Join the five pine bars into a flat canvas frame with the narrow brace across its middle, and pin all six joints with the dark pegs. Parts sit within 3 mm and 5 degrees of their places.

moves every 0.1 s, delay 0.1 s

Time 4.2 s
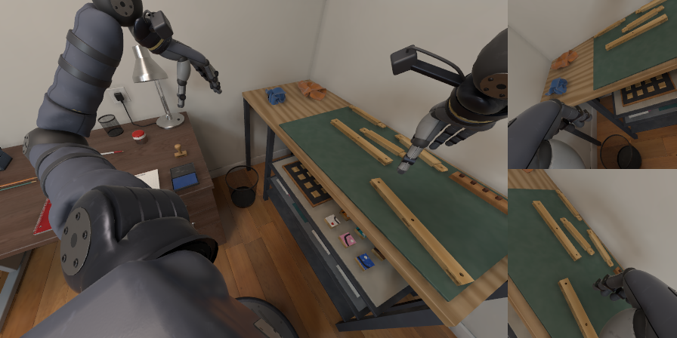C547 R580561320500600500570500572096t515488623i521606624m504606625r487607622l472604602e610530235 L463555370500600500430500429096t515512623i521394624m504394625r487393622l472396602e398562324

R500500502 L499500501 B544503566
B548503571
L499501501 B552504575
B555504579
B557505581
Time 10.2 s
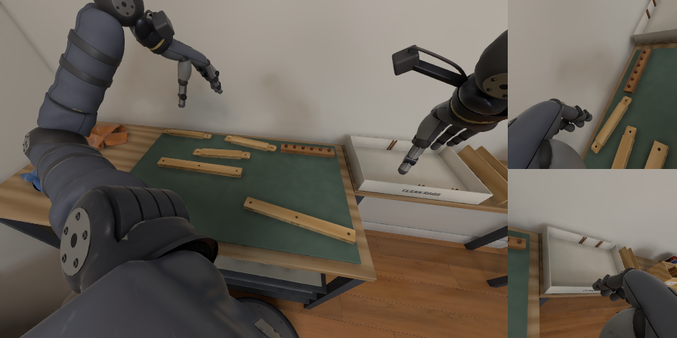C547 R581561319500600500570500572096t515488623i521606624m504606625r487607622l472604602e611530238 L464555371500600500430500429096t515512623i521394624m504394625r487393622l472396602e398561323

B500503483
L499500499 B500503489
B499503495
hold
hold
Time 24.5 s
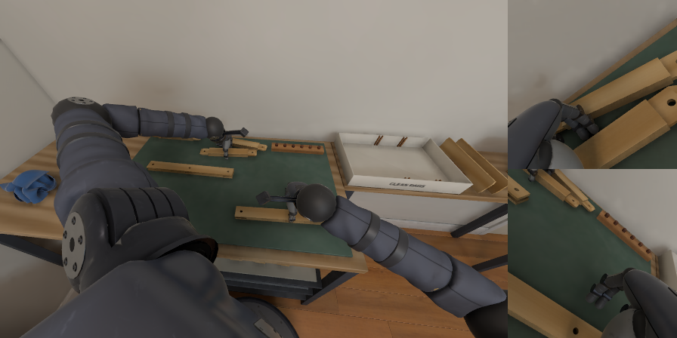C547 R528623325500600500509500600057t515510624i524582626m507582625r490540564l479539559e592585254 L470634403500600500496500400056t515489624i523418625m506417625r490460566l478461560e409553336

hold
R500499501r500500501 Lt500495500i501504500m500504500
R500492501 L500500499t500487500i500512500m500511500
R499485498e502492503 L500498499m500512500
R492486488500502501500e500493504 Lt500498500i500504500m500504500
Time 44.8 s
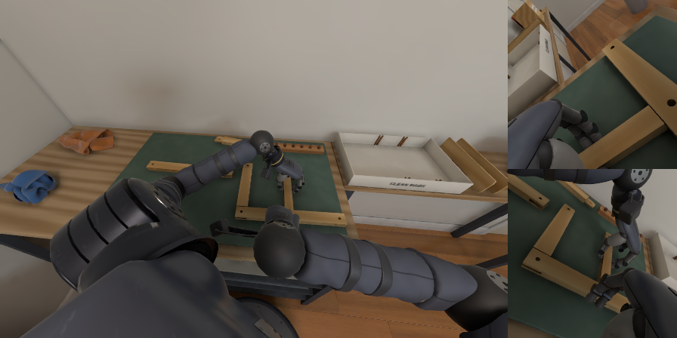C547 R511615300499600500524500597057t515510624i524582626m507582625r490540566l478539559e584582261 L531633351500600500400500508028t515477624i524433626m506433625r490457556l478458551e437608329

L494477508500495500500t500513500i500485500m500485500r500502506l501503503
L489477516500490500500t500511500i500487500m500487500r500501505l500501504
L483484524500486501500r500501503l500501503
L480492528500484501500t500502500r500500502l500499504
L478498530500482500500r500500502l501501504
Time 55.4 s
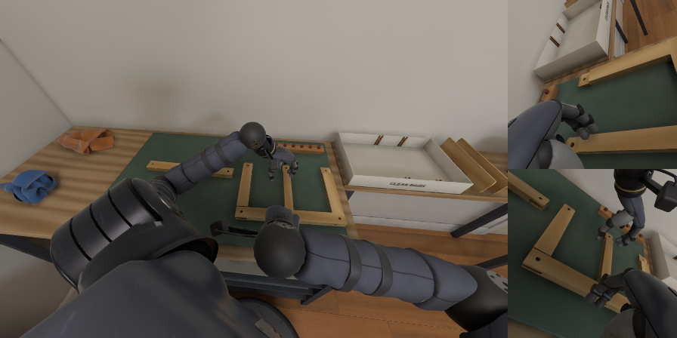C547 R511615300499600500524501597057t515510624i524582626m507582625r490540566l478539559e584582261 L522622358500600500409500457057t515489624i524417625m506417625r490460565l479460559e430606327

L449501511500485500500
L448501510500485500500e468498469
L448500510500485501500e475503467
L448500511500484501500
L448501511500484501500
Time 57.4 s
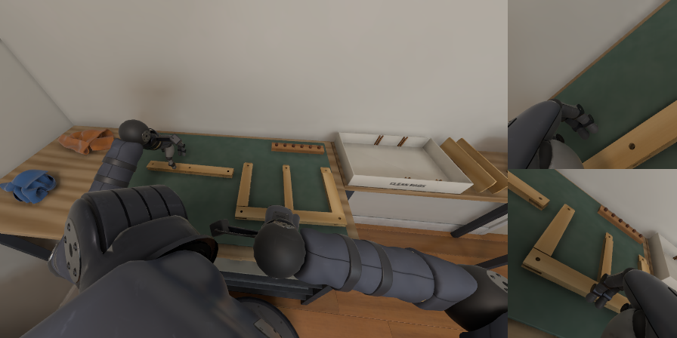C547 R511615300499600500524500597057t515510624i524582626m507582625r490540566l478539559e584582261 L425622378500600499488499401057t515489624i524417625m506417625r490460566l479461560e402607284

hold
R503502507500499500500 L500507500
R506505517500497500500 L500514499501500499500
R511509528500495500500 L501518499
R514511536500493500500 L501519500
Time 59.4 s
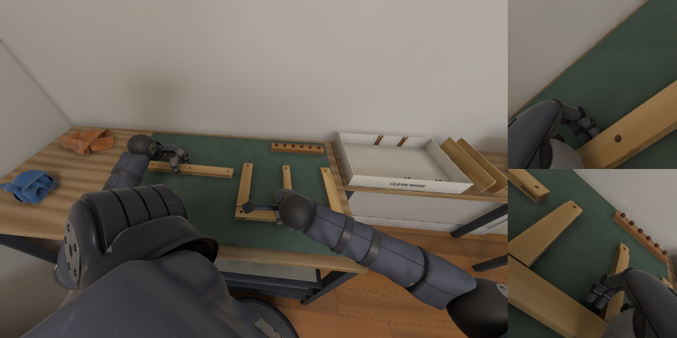C547 R520633325500600500508500600057t515510624i524582626m507582625r490540566l478539559e587585257 L425634378500600500488500401036t515478624i524427625m506426625r490460566l478461559e405610280

Re500503499 L500480500i498515497m499514496r500500497
L502471500t503472491i499517496m499515495r500500497l501499497
L506467500m500515495
L519470502i499516496m500514496r500500497
L533478504t503474491i498514496m500512496r500500497l500500498
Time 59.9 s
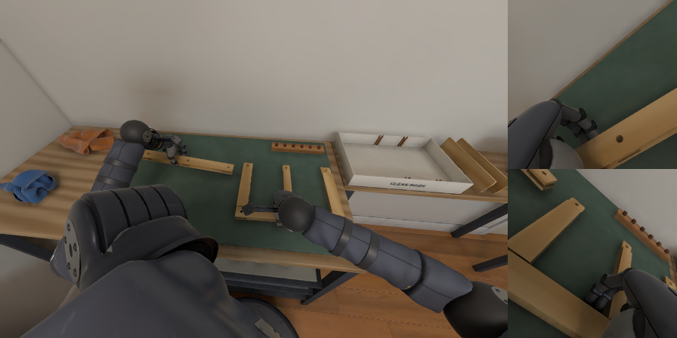C547 R520634325500600500508500600057t515510624i524582626m507582625r490540566l478539559e587587256 L427621378500600500488500401032t515476624i524429625m506429625r490460561l479460555e402607284

L544488506t502476493i498512497m499511497l500500498
L549494507t502479494i499511497m500510497r500499497l500500498
L552498507499499500500t502480495i499510498m500509498l500499498e506492532
L553499507t502482495m500508498e507490534
R500500500 L553499507500499499500t502483496i499509498r499499499e511490536
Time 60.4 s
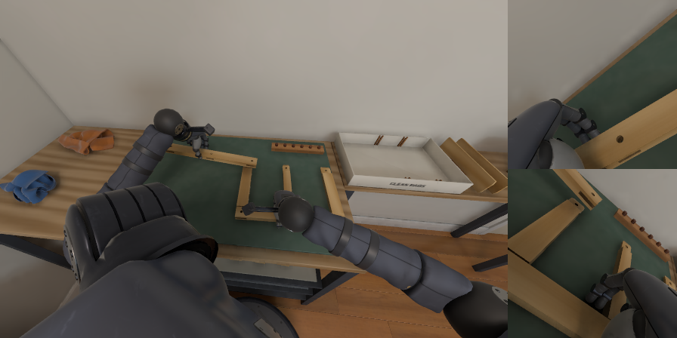C547 R520634325500600500508500600057t515510624i524582626m507582625r490540566l478539559e587587256 L452616381500600499488499401032t515476624i524429625m507429625r490459557l479460552e404604299

L554499507m499508498l500499499
L554499507r499499499
L553499507t501482496r500498499
L553500507500499499500i499510498
L553500507t501481495
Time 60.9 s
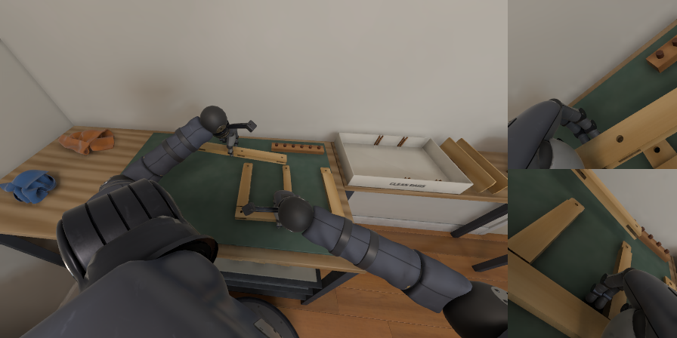C547 R520634325500600500508500600057t515510624i524582626m507582625r490540566l478539559e587587256 L481616385500600500490500401033t515477624i524429625m506429625r490457556l478458551e413598321

L553500507500499499500t501482495
L554500506
L554500506i499509498
L551501506501500500500
L544507505
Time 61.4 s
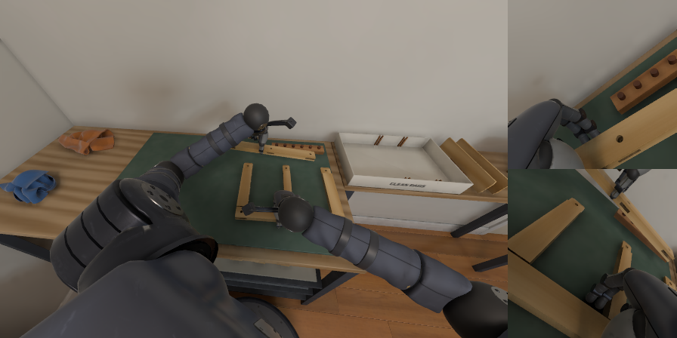C548 R520634325500600500508500600057t515510624i524582626m507582625r490540566l478539559e587587256 L510617389500600499491499400033t515476624i524429626m506429625r490457556l478458550e436600336

L536513504500499499500
L524518503
L513522501
L505523500t502482495i499510497m500509497
L501521500
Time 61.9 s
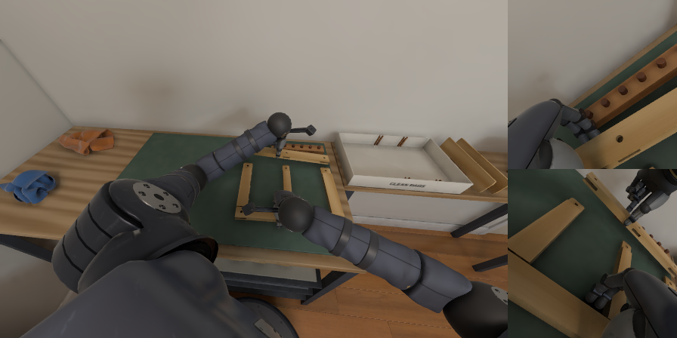C547 R520634325500600500508500600057t515510624i524582626m507582625r490540566l478539559e587587256 L525626391500600499492499400033t515476624i523429626m506429625r490457556l478458550e452604337

L500519500
L500517499t501479494i499511497
L500510499t502477493m500510497
Lt502476493i499512497
hold
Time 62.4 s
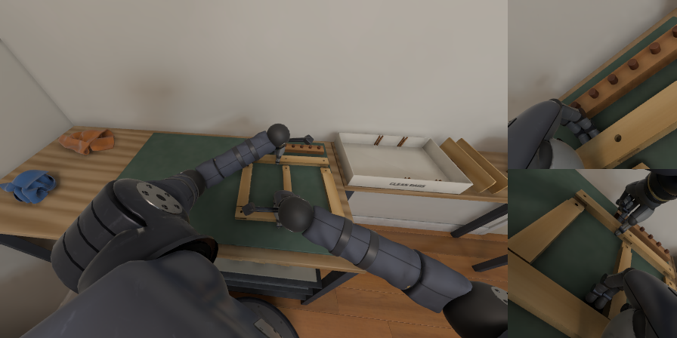C547 R520634325500600500508500600057t515510624i524582626m507582625r490540566l478539559e587587256 L525634391501600500492500400032t515476624i523429625m506429625r490457556l478458550e451607334

L500501500m499511497
Rt500505500i500496500m500496500
R500500501499499500500t500512500i500488500m500488500 L500500497
R501501501t500512500i500488500m500488500 L500500494
Rt500501500i500499500m500499500 L500500492t502477494m500510497
Rt501508499i499497499m499498499r500500499l501500499 L500500490
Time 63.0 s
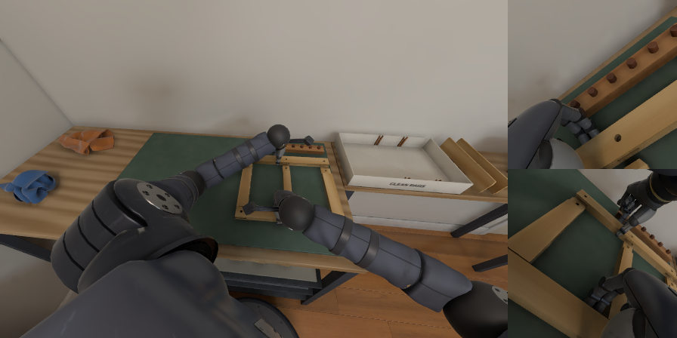C548 R520634325500600500507500600037t515520624i524572626m507572625r490540566l478539559e587587256 L525634390501600500492500400032t515476624i524429625m506429625r490457556l478458550e451608334

Rt502519496i499492498m499493497r500500497l501501498 L499500490
R500500500t503531491i498483496m499484495l501500497 L499500491t501479494i499511498
Rt503529490r500500497 L499500491t501480494m500509497
Rt503529490i498484496m500485496r500500497l500500498 L500501492i499510498
Rr500500497l501500498 L500501495t501481495
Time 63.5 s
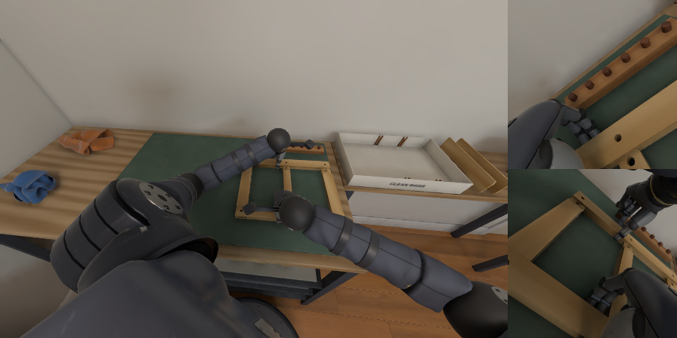C547 R520634325500600499507501600032t515524624i523571625m506571624r490540562l479539556e587587256 L524634385501600500492500400032t515476624i524429625m507429625r490457556l478458550e450609332

Rt502528491m500486496r500500497l501501498
Rt502525492i499486497m499487496r500500497l500501498 Lt502480495i499511498
Rt501522493i499487497m499489496l500500498
Rt501518495i500490498m499491497r500501498l500500498 L500500499
Rt501516496i499491498m500492498r500501498l500501498 L501500494
Rt501515496m500493498 L501500489
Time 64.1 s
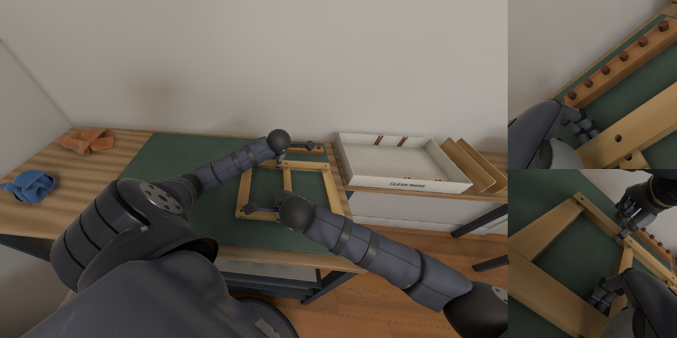C547 R520634325500600500507500600033t515523624i524571625m506571625r490540558l479540553e587587256 L524634384501600500492500400032t515477624i524429625m507429625r490457556l478458550e449609332

Ri499492498r499501499 L501500489
Rt501517496i499491498m500492498l500501499 L500500491t501481495i499510498
Rt501520495i499489498m500491497r499501499 L500501493500501500500
Rt501523494i499488498m500489497r500502499 L500501494
Ri499488497 L500500496t501482495m499508497
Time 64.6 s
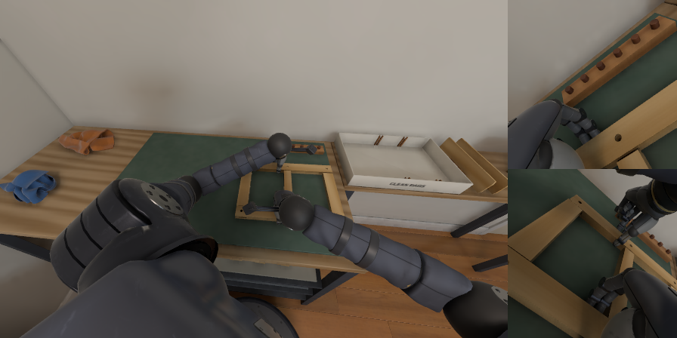C547 R520634325500600500507500600033t515523624i523571625m506571625r490542556l478542551e587587256 L525634379501600500492500400032t516477624i524429625m507429625r490457556l478458550e449610331

hold
Rt501521494i499490497m499491497
Rt501520495i499491498m499492497 Lt501481495i498511497m500509497
Rt501515497i499494499m500494498 Lt501485496i499508498m500507498
R500499500t500505499i500498499m500498499 Lt500495499i500503499m500502499
Rt500499500i500501500m501501500 Lt500501500i501499500m500499500
R500499500t500498500i500502500m500502500 L500499499t500502500i500498500m500498500
R500497500t500497500i500503500m500503500 L500498499t500503500i500497500m500497500
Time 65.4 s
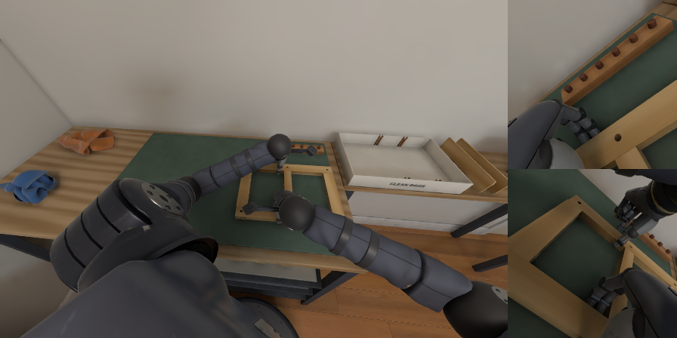C547 R520634325500600499507501600035t515521624i524571625m506571625r490543556l478542551e587587256 L525634378501600500491500400035t515477624i524428625m507427625r490457556l478458550e448611331

R500489500t500496500i500504500m500504500 L500490500t500504500i500496500m500496500
R501480500t500490500i500510500m500510500r500498504l500498504 L499480500500501501500t500511500i500490500m500490500r500502504l500501503
R506471499500503500500t500492500r500499503l500499503 L496475497500505501500i500492500m500492500r500501503
R514467497500505500500r500498507l501498506 L492477494500511500500m500495500r500502507l501502506
R525469495500509500500r500500504 L489485492500515500500r500500504l500501503
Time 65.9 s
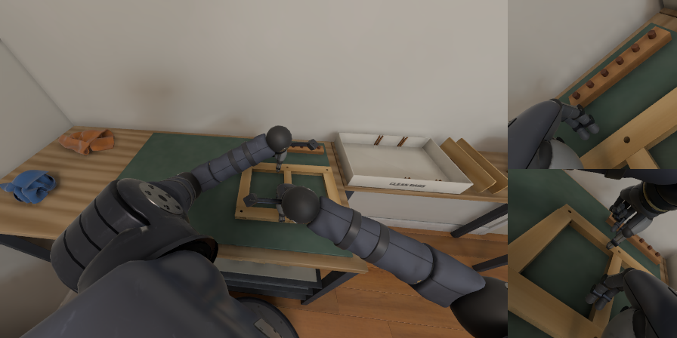C547 R522624325500600500510500600055t515511624i524581625m507581625r490542559l478540554e588584257 L523625377500600500486500401055t515488624i524417625m507417625r490458559l478459553e448608333

R535474494500513500500m500501500r500500504l500500503 L487493491500517500500r500500504
R544480493500516500500r500500502l500500502e521489487 L487498490500518500500i499500500r500500502l500500502
R549484492499518500500r500500502l500500502e523490484 L486500490500519500500r500500502
R550486492499519500500e521492483 L486500490500519500500r500500502e466483496
R550487492500519499500r500499501e520493482 L486500490500519500500r500500502l500500502
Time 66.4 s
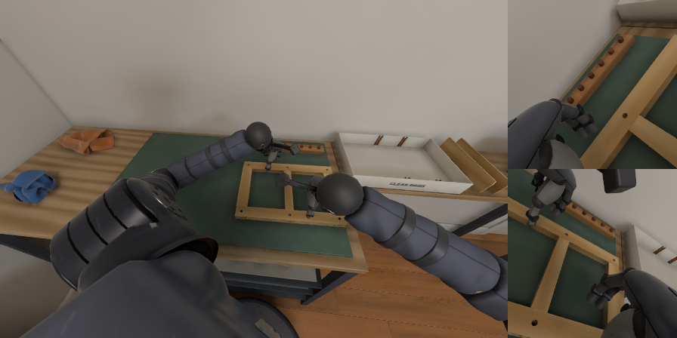C547 R544612321499600499537501593057t515510624i524582625m507583625r490541564l478539559e598578251 L516622372500600500454500411057t515490624i523417625m507417625r490459564l478460557e433603332

R551488492500518499500r500499501 L486500490500518500500r500501501
R551488492499518500500 L486500490499518500500r500501501
R551487492499519500500r500500501 L487499490499519500500l501500501
R550487492500519499500 L487500490500519500500
R550487492500519499500e515489483 L486500490500518500500
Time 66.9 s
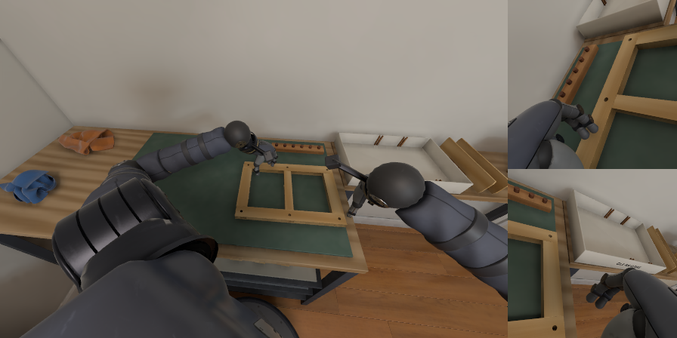C547 R572605317499600499567501575057t515510624i524582625m507583625r490540566l478539559e608575241 L509622366499600500426500433057t515490624i523417625m507417625r490460566l479461559e417592329

R550488492500518500500 L485500490500518500500
R549488492500518500500 L486500490500519500500
R546489492500517499500 L486500490499519500500
R537491494500513499500 L486500491499519500500
R524494496499509500500 L486500491500519500500
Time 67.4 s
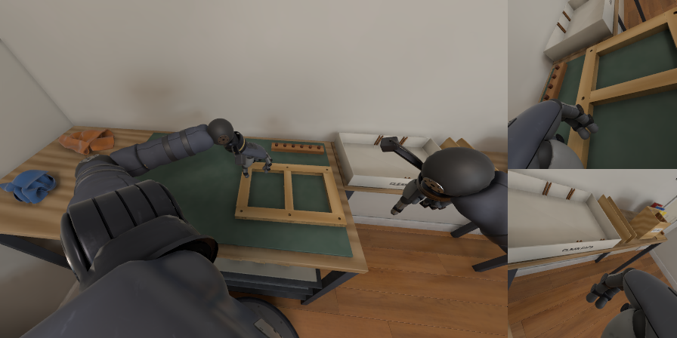C547 R598599313499600500587501549057t515510624i524582625m507583625r490541566l478539559e615570233 L501622361500600500407500463057t515490624i523417625m507417625r490460566l479461560e406583324

R512497498500505500500 L486500490500519500500
L486500490500518500500
R500500500500500499500 L486500490500518500500
L487500491500517500500
L490500493500514501500
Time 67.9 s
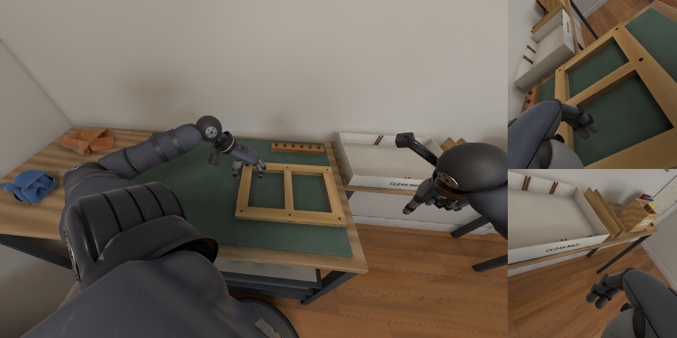C547 R602597312500600500590500543057t515510624i524582625m507583625r490541566l478539559e616569231 L494622356500600500400500497057t515490624i523417625m507417625r490460566l479461560e402584319

L494500495500510501500
L497500498
hold
hold
hold
L500508500
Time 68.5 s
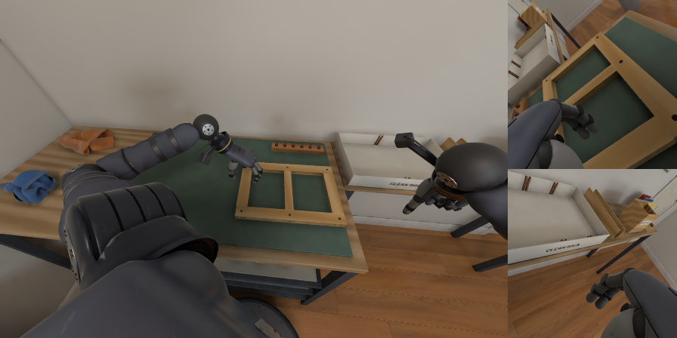C547 R602597312500600500590500543057t515510624i524582625m507583625r490541566l478539559e616569232 L491622354500600500400500508057t515490624i523417625m507417625r490460566l479461560e401585318

L500515500499500500500
L500519500
L500519500
L499517500
L500514500
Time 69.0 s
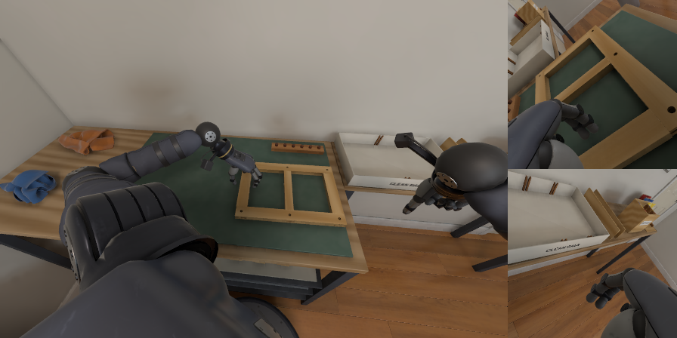C547 R602597312500600500590500543057t515510624i524582625m507583625r490541566l478539559e616569231 L491630354500600499400500508057t515490624i523417625m507417625r490460566l479461560e402586317

L500508500
L500502500
hold
hold
L500501500t500491500i500508500m500508500
Lt500487500i500512500m500512500
